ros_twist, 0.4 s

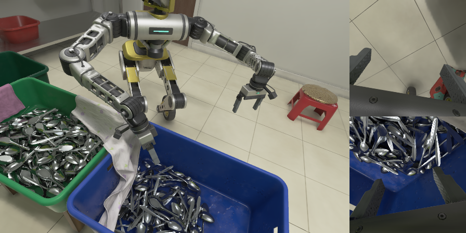R 598 -144 479, 34 33 -88, -93 -1 -37, 77. L 486 334 551, 0 0 -100, 0 -100 0, 110. Camera 1022 -289 1078, -68 33 -66, 32 94 13

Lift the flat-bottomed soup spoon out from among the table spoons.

right_twist: {linear: {x: 0.110, y: -0.041, z: -0.143}, angular: {x: -0.74, y: -0.50, z: -0.02}}
right_gripper: {position: 0.014}
left_twist: {linear: {x: 0.000, y: 0.000, z: 0.000}, angular: {x: 0.00, y: 0.00, z: 0.00}}
left_gripper: {position: 0.110}
